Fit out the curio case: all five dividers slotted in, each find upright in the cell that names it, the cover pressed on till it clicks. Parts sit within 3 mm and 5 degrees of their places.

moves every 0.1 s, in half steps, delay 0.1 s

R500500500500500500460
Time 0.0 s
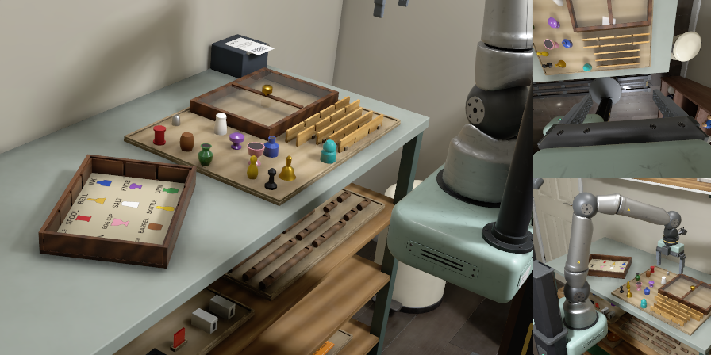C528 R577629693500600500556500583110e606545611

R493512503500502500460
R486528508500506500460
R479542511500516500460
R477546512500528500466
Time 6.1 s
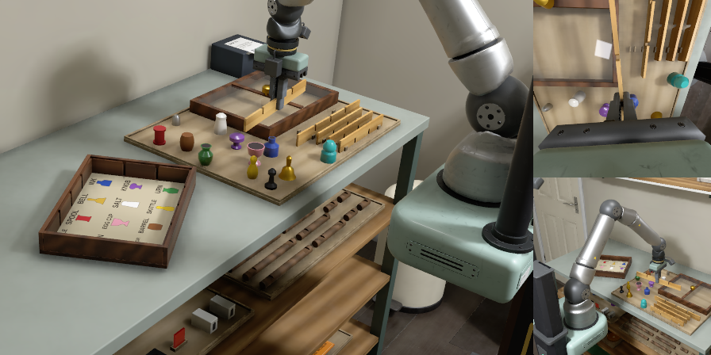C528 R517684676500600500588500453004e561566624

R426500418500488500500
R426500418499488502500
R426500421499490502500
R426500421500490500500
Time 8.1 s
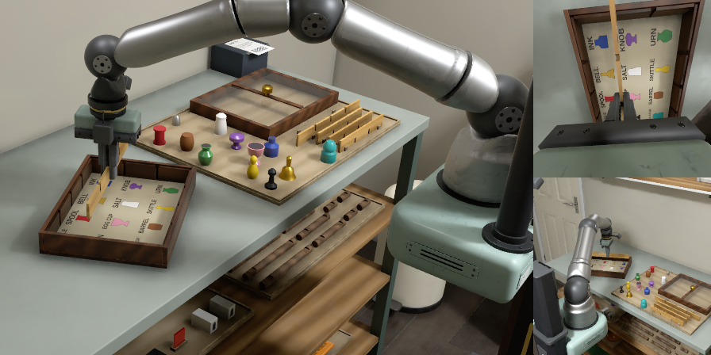C528 R440689591501600500600499491004e525602587

hold
hold
hold
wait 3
R500516500
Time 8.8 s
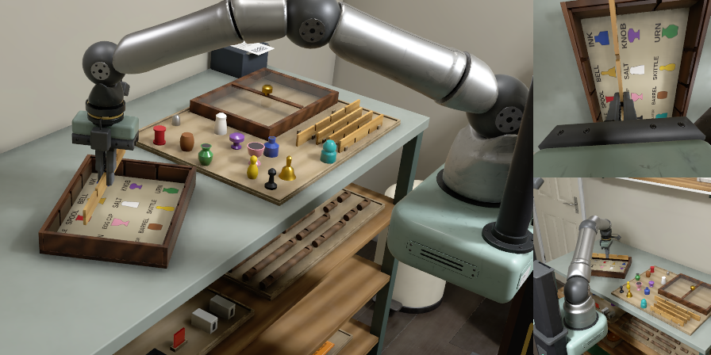C528 R439690590500600500600500491004e525603587

R499530497
R499532497
R501526498
R500524500
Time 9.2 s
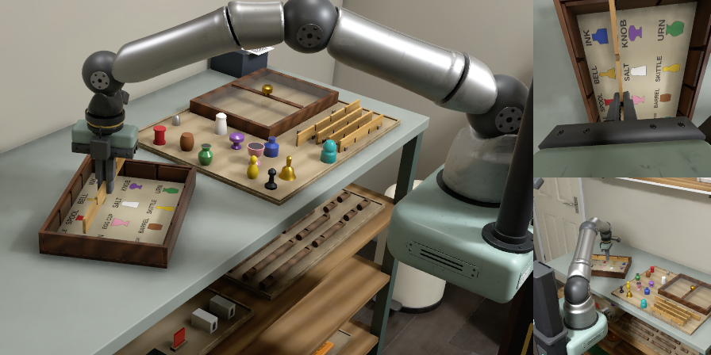C528 R439695590500600500600500491004e524606587

R500524500
R500522500
R500522500
R500522500
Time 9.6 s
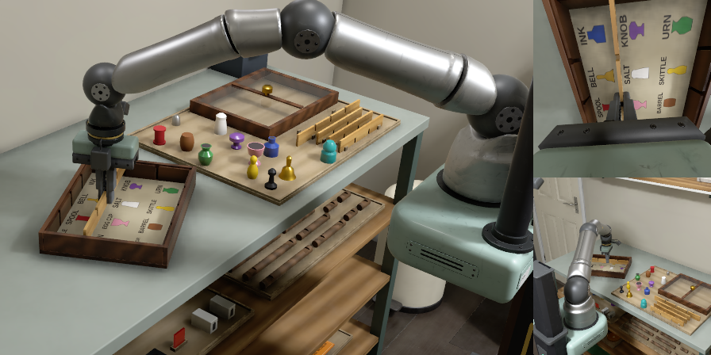C528 R439701590500600500600500491004e523608587

R500518500
R500510500
hold
hold
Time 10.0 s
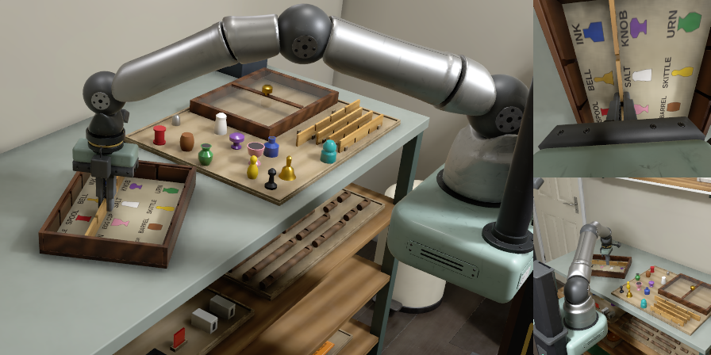C528 R439704590500600500600500491004e522610587

R500504500500500500514
hold
hold
hold
R500486500
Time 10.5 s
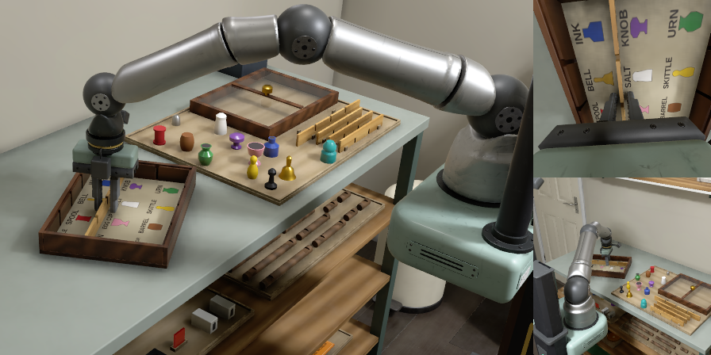C528 R439705590500600500600500491018e522611586

R500466500
R510444511
R526430527500502500500
R545436546500506500500
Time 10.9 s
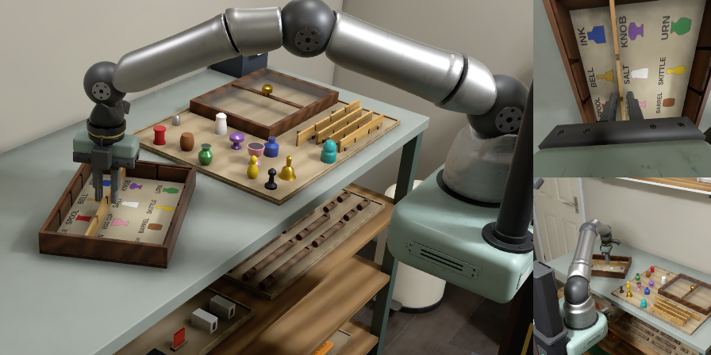C528 R440698591500600500600500491018e524606587

R564462564501508498500
R574484575501508498500
R575494578500510500500
R577498577498512499500
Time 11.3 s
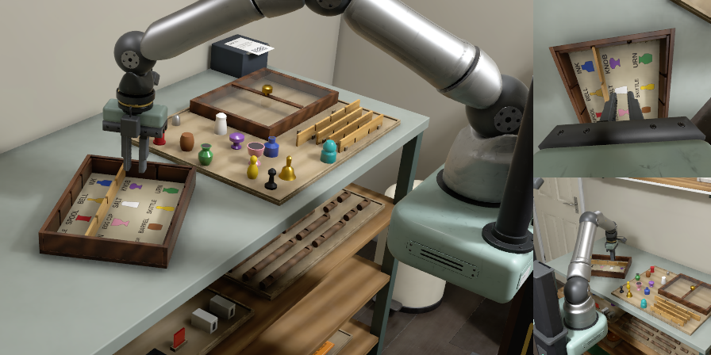C528 R453688604500600500599500486018e533588592

R577500577499510497500
R575500578501510498500
R575500578500512500500
R576500579500510500500e535466542
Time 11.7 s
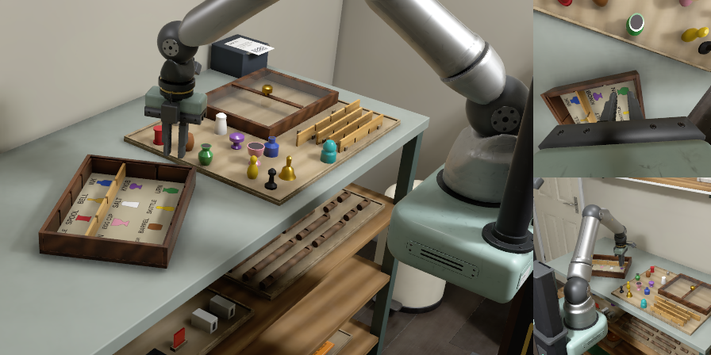C528 R470688621500600500597500477018e541577599

R576500579500510500500
R576500576501512498500
R576500576501510498500
R576500579500510500500
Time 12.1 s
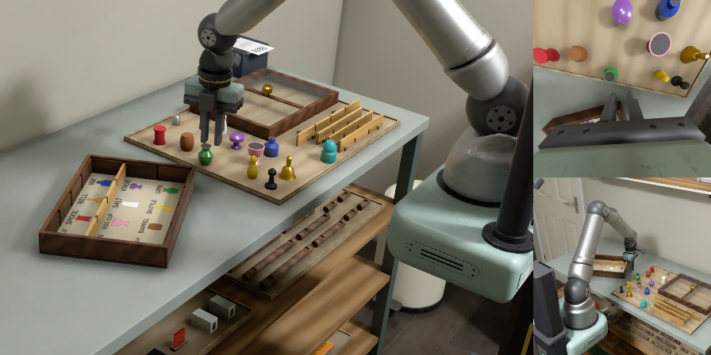C528 R487688638500600500595500469018e548570607

R576500579500512500500
R576500576500510500500
R576500576500510500500
R576500579501512498500
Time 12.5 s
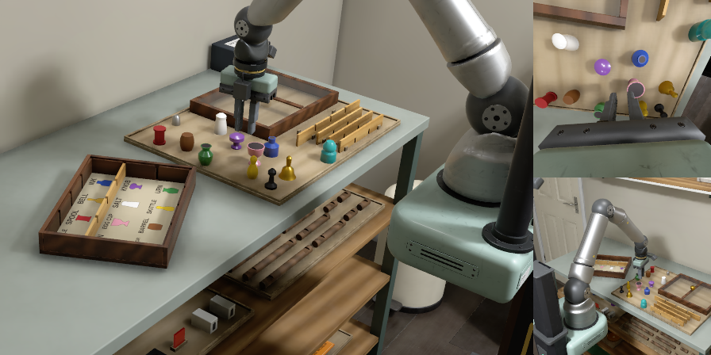C528 R504688655499600500592501462018e556566616

R576500579501512498500
R576500576500510500500
R576498579500510500500
R576500579500510500500
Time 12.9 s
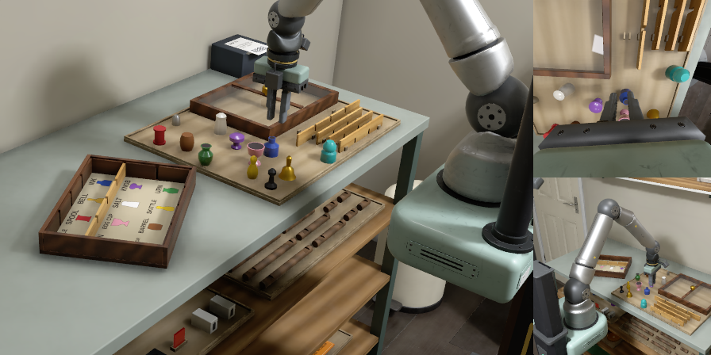C528 R521688672500600500589500454018e562565624

R577500577500510500500
R576502576500510500500
R576504576500510500500
R569510572501510498500
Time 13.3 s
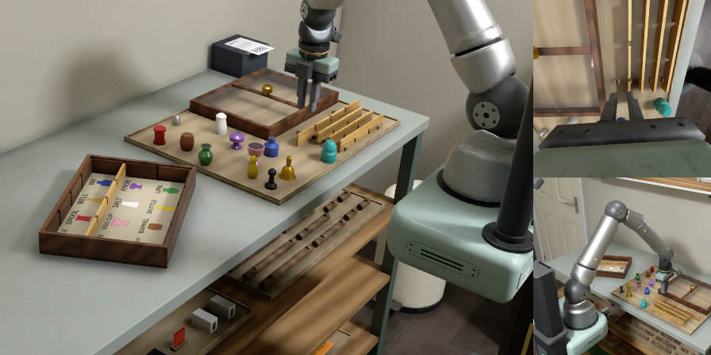C528 R539688690500600500585500447018e568565633

R558520558
R541526541500502500500
R523526523500502500500
R510520511
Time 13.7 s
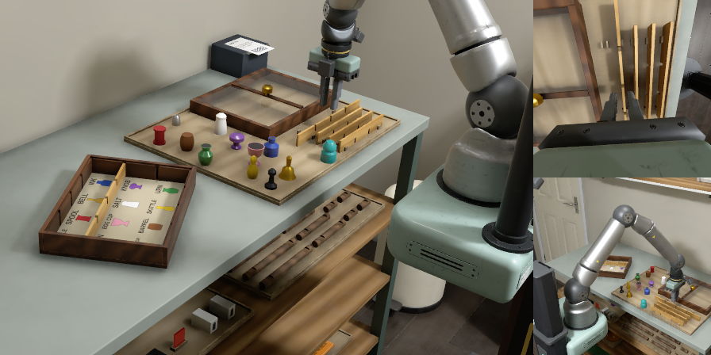C528 R551692703500600500582500443018e572569643

R501510503
hold
hold
hold
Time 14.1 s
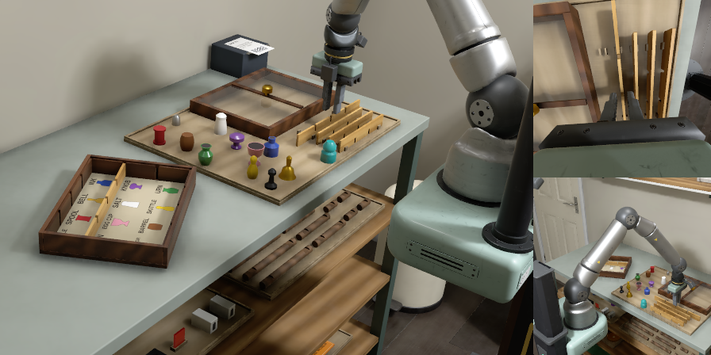C528 R553695704500600500582500443018e571571645

R500512500
R500524500
R500534500
R500534500
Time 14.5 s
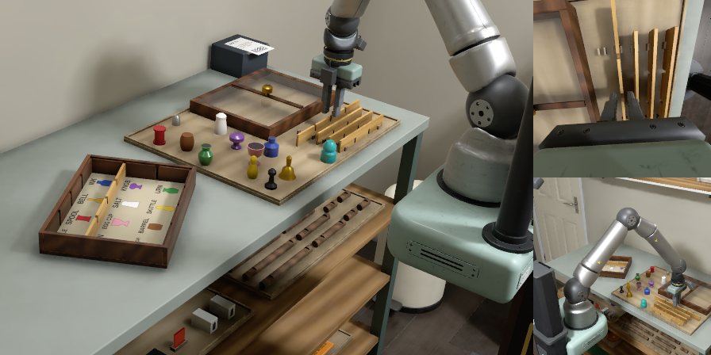C528 R553698704500600500582500443018e571572646

R500528500
R500518500
R500510500
hold
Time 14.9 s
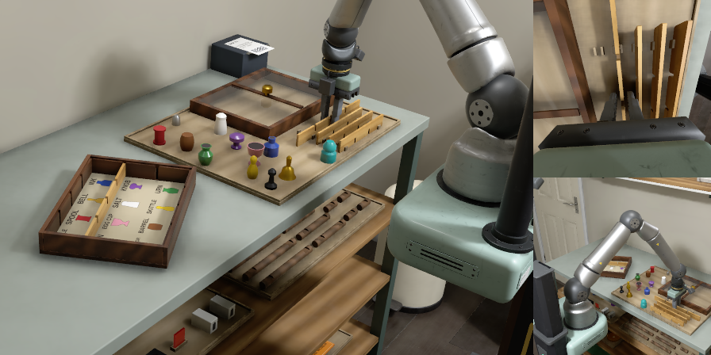C528 R552703704500600500582500443018e569575649

hold
hold
R502500501500500500482
hold
R500500500
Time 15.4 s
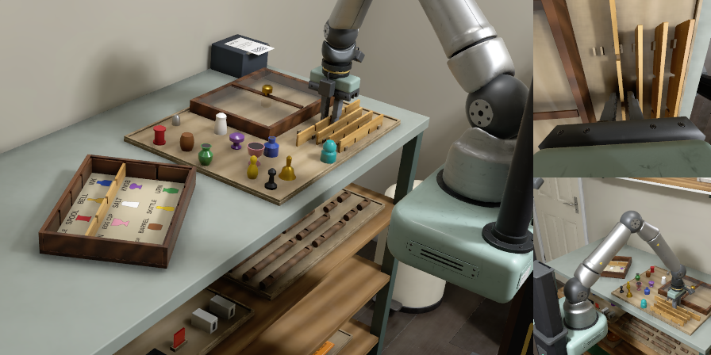C528 R552704704500600500582500443018e569576649

hold
R500488500
R500468500
R496444495
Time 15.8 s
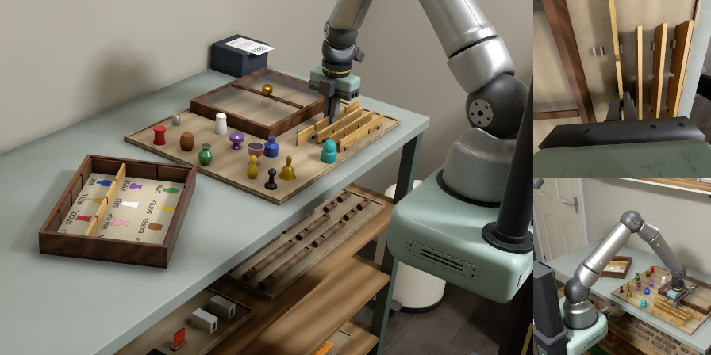C528 R553703704500600500582500443004e569575648

R491420488
R475422468
R454446444498498499500
R438472428498494499500
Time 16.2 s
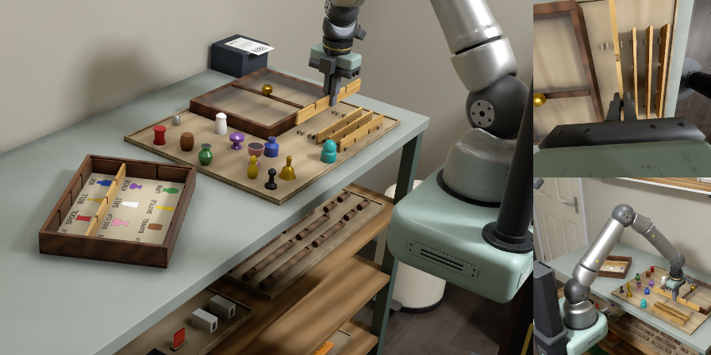C528 R550688701500600501582500443004e572566639

R435488421500492500500
R435496419500490500500
R432498419500488500500
R432500419500488500500
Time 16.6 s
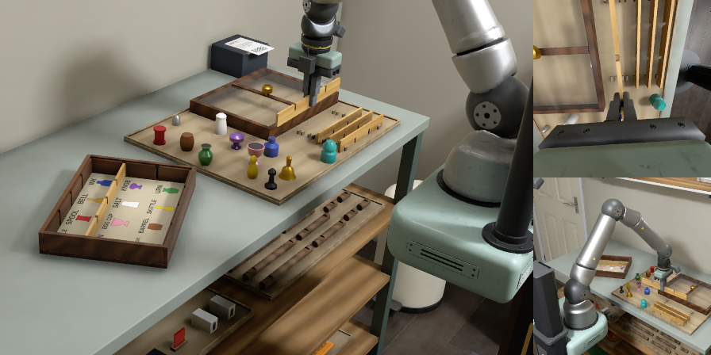C528 R536684684500600500585500448004e569562628

R434500420499488502500
R434500420499488502500
R434500420500488500500
R432500419500488500500
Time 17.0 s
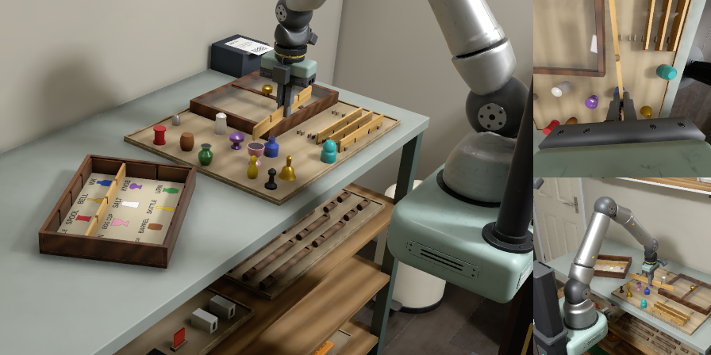C528 R521684666500600500590500456004e564561619

R433500418500488500500
R435500419500488500500
R434500420500488500500e477510472
R434500420497488501500
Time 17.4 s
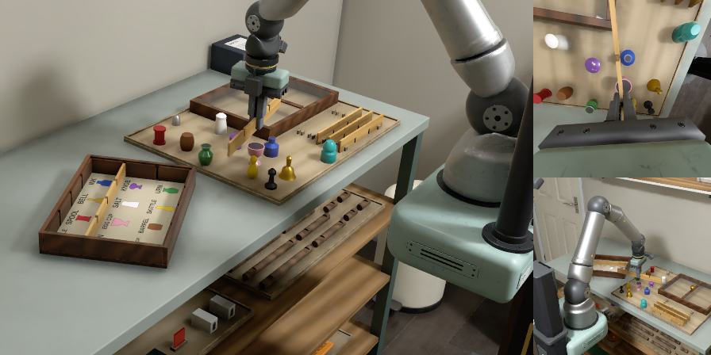C528 R506684648500600501593500464004e559562610

R434500420499488502500
R432500419500488500500
R432500419500488500500
R434500420500490500500
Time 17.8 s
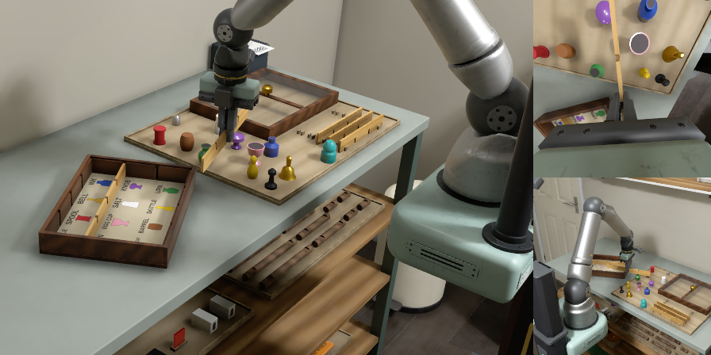C528 R493684632500600500596500472004e553566604

R435500419500490500500
R433500418499488502500
R434502420499488502500
R434502420500488500500
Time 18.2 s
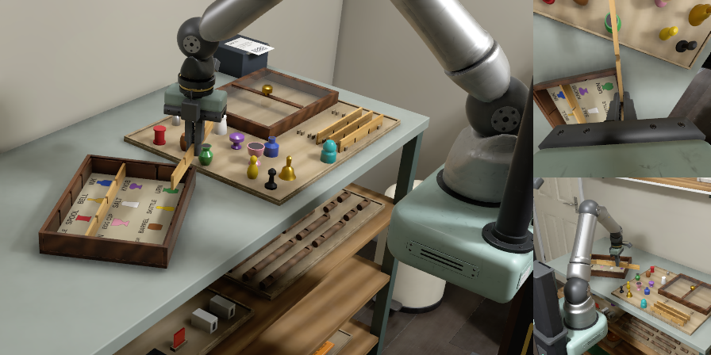C528 R476684612500600500598500481004e546571596

R434504420500488500500
R438510428499490502500
R450518440
R465524458500498500500
